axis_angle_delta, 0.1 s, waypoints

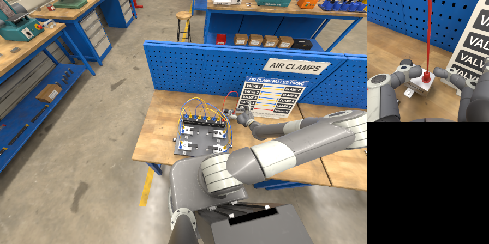R 520 -358 93, 92 11 -38, 14 -99 5, 22, tips 0 -24 158, 30 122 159, 0 22 160, -30 123 158. Base. Camera 7 143 893, 51 -10 -85, -19 -98 0

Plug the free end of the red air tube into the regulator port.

position: -2.2 -0.6 1.0; rotation: 0.31 -0.94 0.11 0.2; gripper: 2.7; thumb: 0.0 -0.2 -0.1; index: 0.0 0.3 -0.2; middle: 0.0 0.3 0.0; ring: 0.0 0.1 -0.1
base: 0.0 0.0 0.0
